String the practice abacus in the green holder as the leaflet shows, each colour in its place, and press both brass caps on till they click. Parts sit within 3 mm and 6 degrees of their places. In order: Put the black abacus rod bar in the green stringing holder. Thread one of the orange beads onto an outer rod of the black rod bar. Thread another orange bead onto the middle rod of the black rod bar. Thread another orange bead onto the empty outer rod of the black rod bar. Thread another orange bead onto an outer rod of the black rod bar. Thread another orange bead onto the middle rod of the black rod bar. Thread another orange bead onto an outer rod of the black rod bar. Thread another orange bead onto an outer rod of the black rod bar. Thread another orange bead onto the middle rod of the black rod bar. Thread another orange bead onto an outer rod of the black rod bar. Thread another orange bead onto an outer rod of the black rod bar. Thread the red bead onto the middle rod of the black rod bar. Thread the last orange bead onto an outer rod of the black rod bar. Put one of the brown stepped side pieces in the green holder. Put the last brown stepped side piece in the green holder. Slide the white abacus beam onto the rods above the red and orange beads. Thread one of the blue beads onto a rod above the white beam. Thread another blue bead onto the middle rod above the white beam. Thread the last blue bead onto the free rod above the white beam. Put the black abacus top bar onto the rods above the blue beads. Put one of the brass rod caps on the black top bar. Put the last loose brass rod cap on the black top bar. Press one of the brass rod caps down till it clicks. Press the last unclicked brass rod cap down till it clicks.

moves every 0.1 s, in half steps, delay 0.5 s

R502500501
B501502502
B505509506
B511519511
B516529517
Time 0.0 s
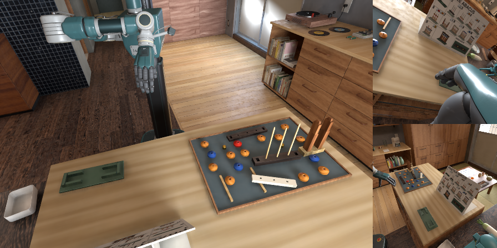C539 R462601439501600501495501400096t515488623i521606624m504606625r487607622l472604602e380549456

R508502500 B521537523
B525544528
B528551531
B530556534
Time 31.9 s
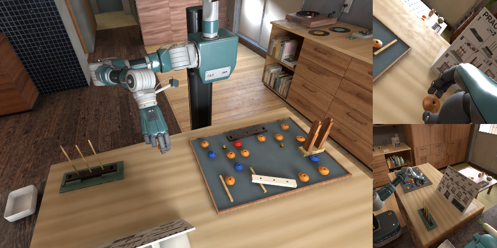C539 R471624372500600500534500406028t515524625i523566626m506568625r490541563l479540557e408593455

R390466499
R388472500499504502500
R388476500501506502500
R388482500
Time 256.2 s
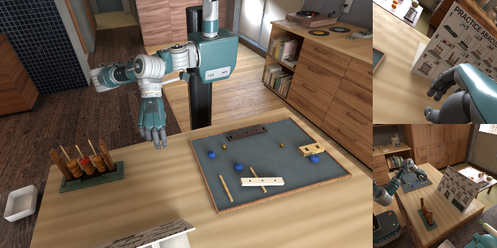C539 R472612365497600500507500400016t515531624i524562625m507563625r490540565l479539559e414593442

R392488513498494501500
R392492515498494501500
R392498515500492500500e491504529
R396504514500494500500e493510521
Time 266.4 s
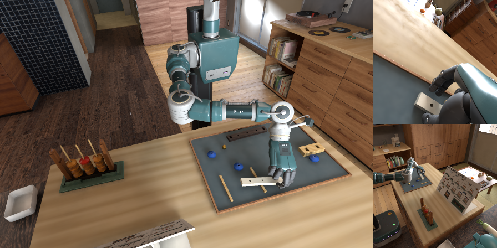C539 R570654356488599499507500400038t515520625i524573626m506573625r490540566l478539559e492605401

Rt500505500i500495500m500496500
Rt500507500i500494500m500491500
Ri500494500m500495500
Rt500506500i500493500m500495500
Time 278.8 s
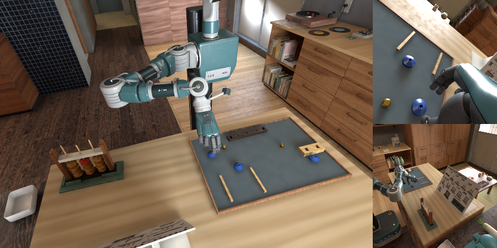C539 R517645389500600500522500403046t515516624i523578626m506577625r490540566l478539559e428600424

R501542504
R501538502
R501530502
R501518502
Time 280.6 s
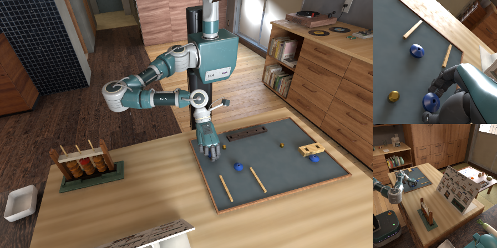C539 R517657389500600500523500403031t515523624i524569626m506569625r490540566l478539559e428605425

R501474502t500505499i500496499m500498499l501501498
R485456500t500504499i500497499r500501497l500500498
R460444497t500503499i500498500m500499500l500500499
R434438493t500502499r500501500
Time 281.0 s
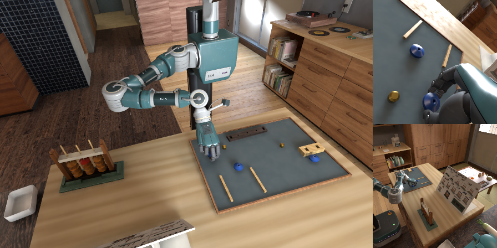C539 R517657389500600500523500403026t515526624i524567625m506567625r490540563l479539557e428605425

R419436491i499499500r500501502l500500501
R412436489t500502500m500499500r500500502l500500502e441466580
R409438488t500503500r500500502
R409442488t500505499i500498499
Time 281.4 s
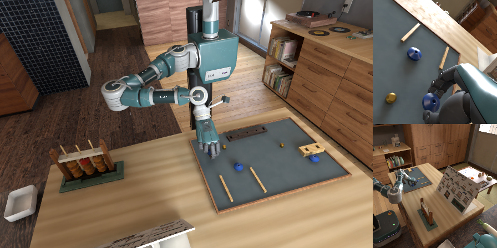C539 R516652389500600500523500403027t515525624i524567625m506567625r490540561l479540555e427603425

R408446488m500499499
R405448487t500503500i500498500
R405450487t501503500m500498499
R403450487t501507499i499496499m500497499r500500499l501500499
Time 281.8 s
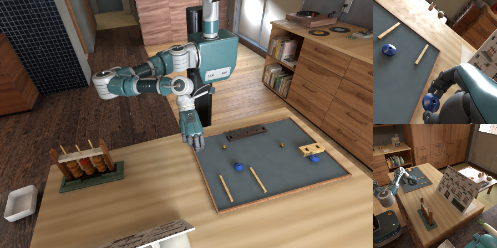C539 R500639387500600500523500403028t515524624i524567626m506567625r490541561l478540555e416597439

R403452487t501506499r500501497l501500498
R401456488t500505499i500497499m500498500
R401458488498502501500t500504499r500500499e489506536
R401458486t500503499i500498500m500499500r500500501l500500501
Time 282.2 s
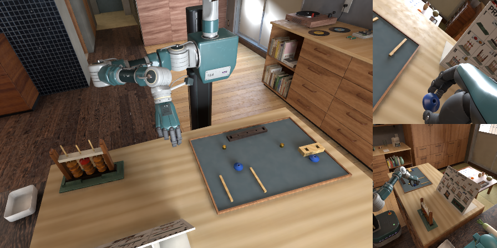C539 R481628384500600500523500403028t515525624i524567625m506567625r490541562l478540556e408594455

R399462486r500499502l500500502
R397466487t500502500
R397468487r500499502l500500502
R399470486
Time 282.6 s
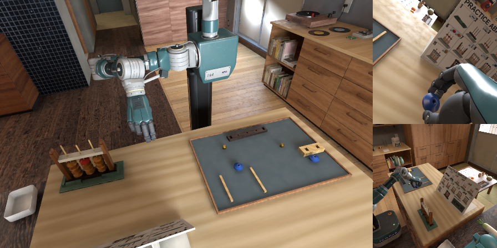C539 R460619380500600501523501403027t515525624i524567625m506567625r490542560l479540554e405593466

R397474487i500499500r500500502l500499501
R396480485l500499501
R394486485
R397494487
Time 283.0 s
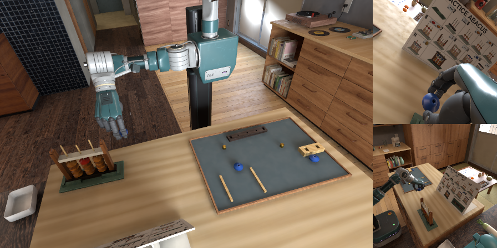C539 R439611377501600500522500402028t515524624i524567626m506567625r490541562l479540556e404594471

R401502488t500502500
R418506489r500500501l501500501
R442508493
R468506496
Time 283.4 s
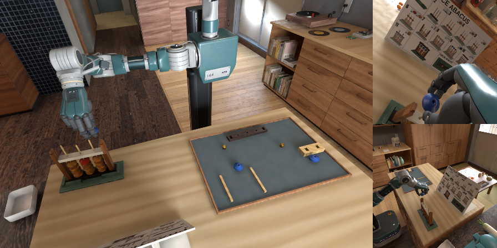C539 R417606374501600500522500403028t515524625i524567626m506567625r490540564l478539557e404593470

R487502499499502502500
hold
hold
hold
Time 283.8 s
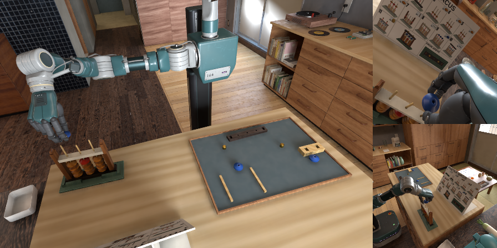C539 R397606370501600501522500403028t515524625i524567626m506567625r490540564l479539558e405593465

hold
R501512502
R501524502
R501526502
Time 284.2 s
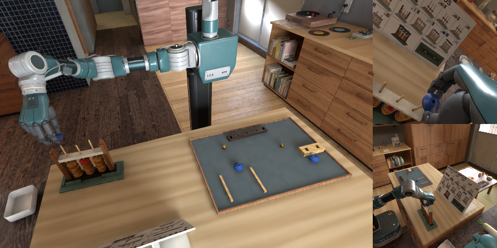C539 R392607370501600500522500402028t515524625i524567626m506567625r490540565l479539559e405593464

R501520504
R502522501
R502526501
R502538501
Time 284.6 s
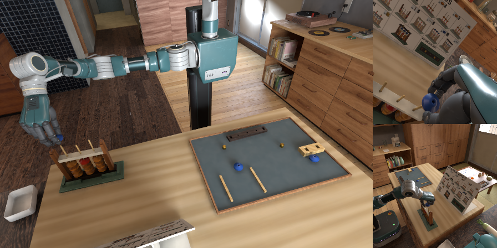C539 R392609370500600500522500402028t515524625i524567626m506567625r490540565l479539559e405593464

R501548504
R503548503e496508509
R501538502
R502522501
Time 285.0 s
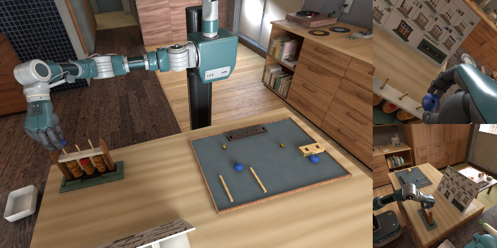C539 R392614369500600500522500402028t515524625i524567626m506567625r490540565l479539559e404593467

hold
hold
hold
hold
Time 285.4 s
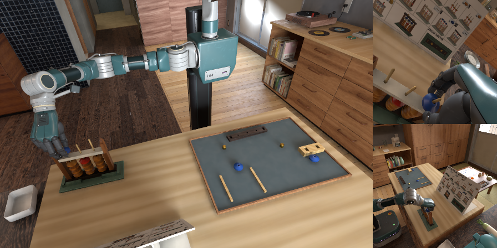C539 R392623370500600500522500402028t515524625i524567626m506567625r490540565l479539559e404593470

hold
R502496501
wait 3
R503496503t500501500i500499500m500499500
R503492503t499500500i500499500m500499500
R503478503t500499500i500501500m500501500
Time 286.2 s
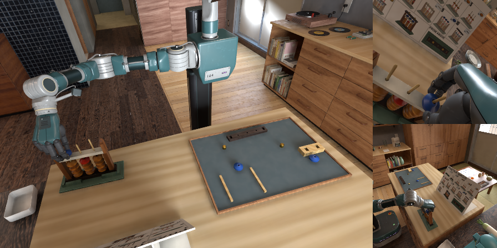C539 R392625370501600500522500402028t515524625i524567626m506567625r490540565l479539559e404594470

R503462503t500498500i500502500m500502500
R503438503t501497500i500503500m500503500
R509422502t501497500i500504500m500503500
R542428503t500493500i500509500m500508500
R580448503t500495500m500508500r500500501l500500501
R603474505
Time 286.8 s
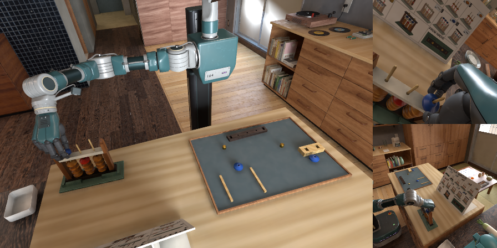C539 R392623370500600500522500402029t514523625i524567626m506567626r490540565l479539559e404594470

R611494505t500500499
R613508504
R615514504
R615518504501498498500
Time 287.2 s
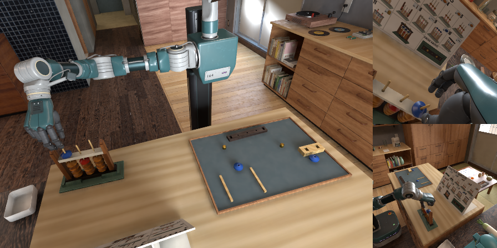C539 R395610370501600500522500402038t515519625i524572626m506572626r490540565l479539559e405593466

R615518504
R613520504
R613522504
R613524504
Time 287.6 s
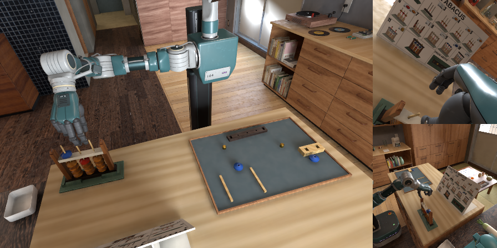C539 R417607370500600500521500402046t515516624i524578626m506578626r491540566l479539559e404593468

R611524505
R611526505
R611528505e520502445
R611528505
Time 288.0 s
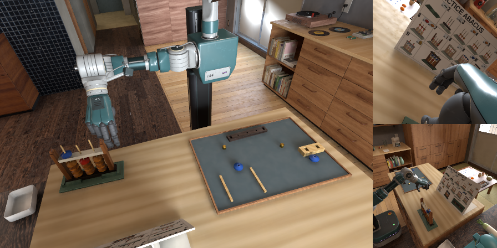C539 R440612371500600500522500402046t515517624i524578626m506578626r491540566l479539559e405593465

R611528505
R611532505500498500500
R609530505
R609532503
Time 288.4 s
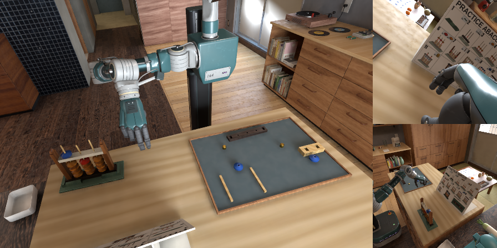C539 R463617371500600500522500402046t515516624i524578626m506578626r491540566l479539559e408594456

R609532503500500500500e553488427
R609534505
R607532506500500500500
R607540506
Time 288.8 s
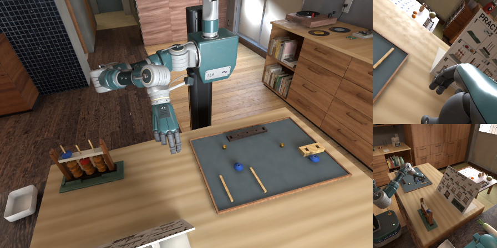C539 R486623372500600500522500403046t515516624i524578626m506578626r491540566l479539559e414596442

R607540504
R602540503
R593538506e575518455
R568534504e556512470
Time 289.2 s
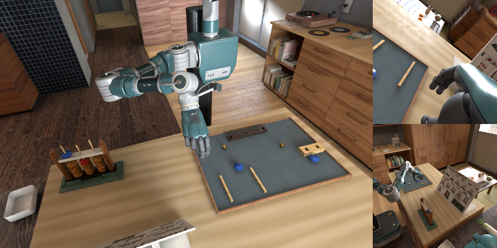C539 R508630372500600500522500403046t515516624i524578626m506578626r491540566l479539559e426596426

R543528505
R519516503
hold
hold
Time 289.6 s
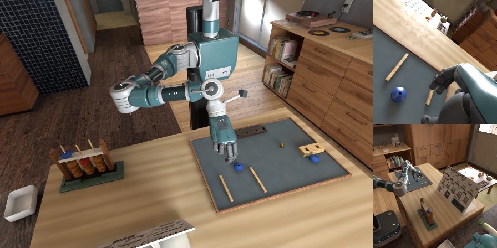C539 R530639372500600500523500403046t515516624i524578626m506578626r491540566l479539559e443600413

hold
R502498501
R502502501
R501516502
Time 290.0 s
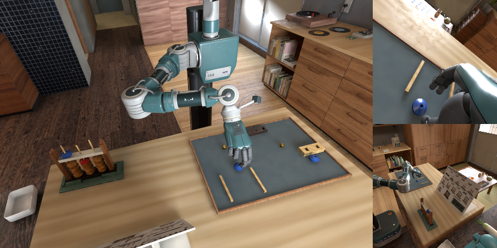C539 R540645373500600500523500403046t515516624i524578626m506578626r491540566l479539559e452602408

R501532502
R501540502
R501542502
R501538502
R501532502
R501518502500500500500
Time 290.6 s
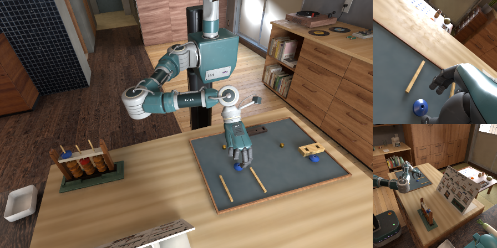C539 R540646373500600500523500403046t515516624i524578626m506578626r491540566l479539559e452603408

R501508504
hold
hold
Rt500503500i499495499m500496499
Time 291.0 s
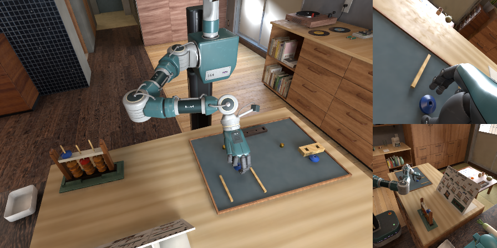C539 R540654373500600500523500403046t515516624i524578626m506578626r491540566l479539559e452607409

Rt500505500i499493499m500494499
Ri500494500m500495500
Rt500504500i500496500m500496500
Rt500503500i500496500m500496500
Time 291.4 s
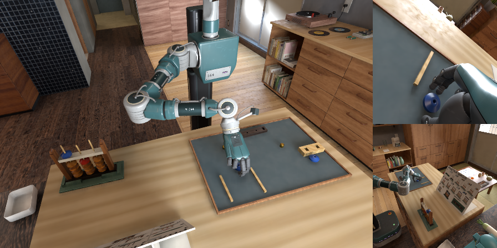C539 R540657373500600500523500403046t515516624i524578626m506578626r491540566l479539559e452609409

Rt500503500m500496500
Rt500503500
Rt500503500i500499500
Rt501512498i499494499m500495498r500500498l500500498
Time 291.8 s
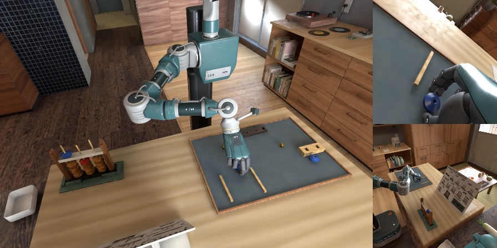C539 R540657373500600500523500403036t515521624i524571625m506572625r491540566l479539559e452609409

Rt502520494i499490497m500491496r500500497
Rt501515496i499492498m500492497l501500497
Rt501513497r499500497l501501497
R501496502t500510498i499494499m500493499r499500497
R499480502t500509498m500494499l500500498
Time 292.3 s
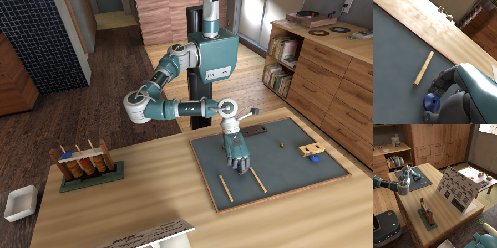C539 R540657373500600500523500403029t515524624i523568625m506568625r491540566l479539559e452609409

R490464501t500508498i500496499m500496499r500501497l500500498
R461450502t501506499i500497500m500497499l500500498e461468515
R430444503t501505499i500498500m500498499r500501498l500501498
R407440503t500503500i500499500r500501499
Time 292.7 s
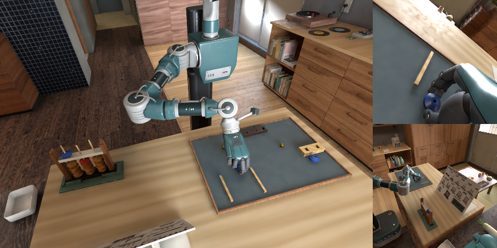C539 R540657373500600500523500403025t515526624i523566625m506567624r490540562l479539556e452609409

R401444502t500502500m500499500r500501501l500501501
R397446503r500500502l500500502
R397448503t500502500i499500500r500499503l501499503
R395450502r500499503
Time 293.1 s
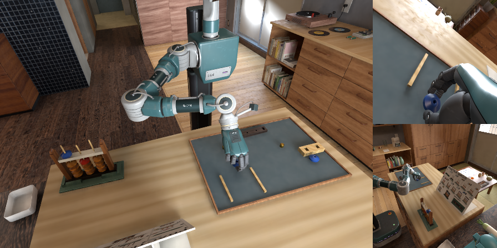C539 R537651373500600500523500403026t515525624i524566625m507567625r490541559l479540554e448605410

R395452502t500501500l501499502
R395452502r500500502l500500502
R395454502498500501500m500499500
R392456501i501500500r500500502
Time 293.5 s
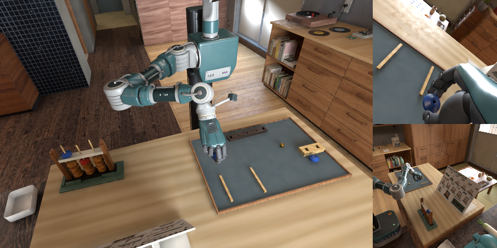C539 R517639373500600500523500403028t515524625i524566625m507568625r490542559l478541554e431599421

R390456501l500500501
R391456503
R391458503501502502500
R392460501
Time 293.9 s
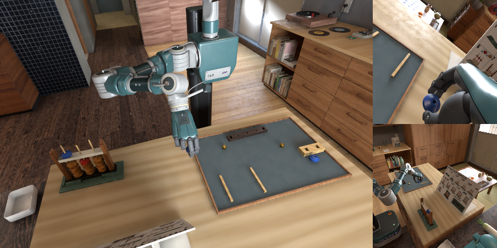C539 R495629373500600501523500403028t515524625i523567626m507568626r490541562l479539557e417596437

R392462501
R390462501
R389464504498500501500
R389464504
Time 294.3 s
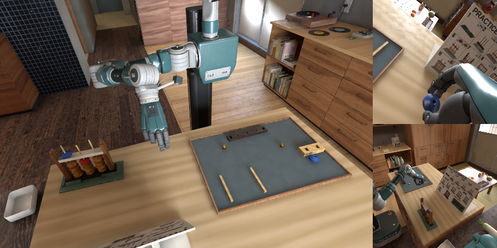C539 R472621373500600500523500403029t515524625i524567626m507568626r490541564l478540558e409594452

R389468504
R387472502e496506509
R387478502e497508503
R391488503e500506500
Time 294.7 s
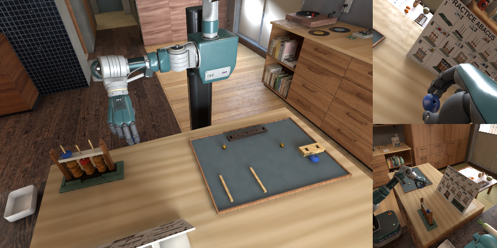C539 R449613372500600501522501402029t515524625i524567626m507568626r490541564l478540558e405593463

R401500502
R428516501
R459522501499502502500
R486516502
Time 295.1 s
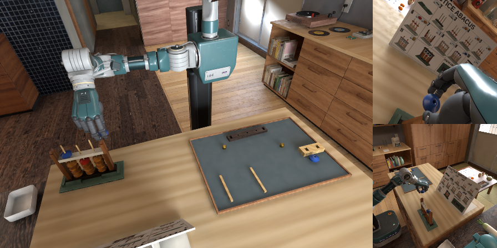C539 R425606372500600500522500403029t515524625i524567626m507568626r490541564l478540558e404593468

R497506503
hold
hold
R502512501
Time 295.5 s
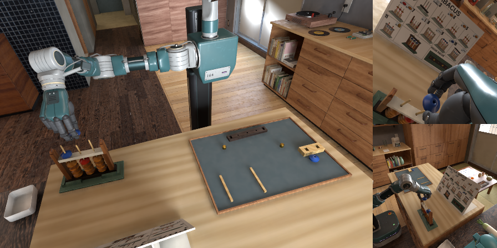C539 R405606372501600500523500403029t515524625i524567626m507568626r490541564l478540558e404594468

R504524501
R504528501
R504522501
R502520501
